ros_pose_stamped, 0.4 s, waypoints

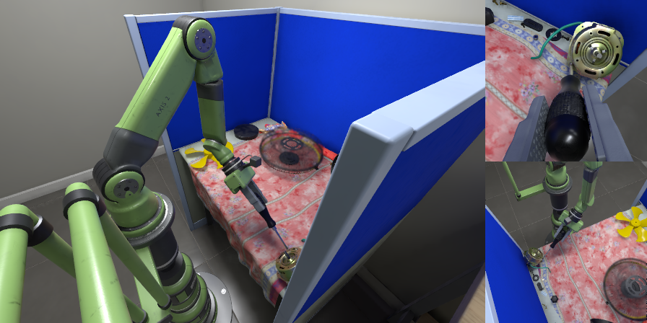R 307 -134 148, 23 -74 -63, -75 -55 37, 31. Camera 47 -410 646, 42 63 -65, 83 -56 0
pose: {position: {x: 0.3068, y: -0.1336, z: 0.1476}, orientation: {x: 0.838, y: -0.339, z: 0.273, w: 0.330}}
gripper: {position: 0.0311}

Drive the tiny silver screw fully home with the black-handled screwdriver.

pose: {position: {x: 0.3076, y: -0.1330, z: 0.1493}, orientation: {x: 0.838, y: -0.340, z: 0.272, w: 0.328}}
gripper: {position: 0.0220}
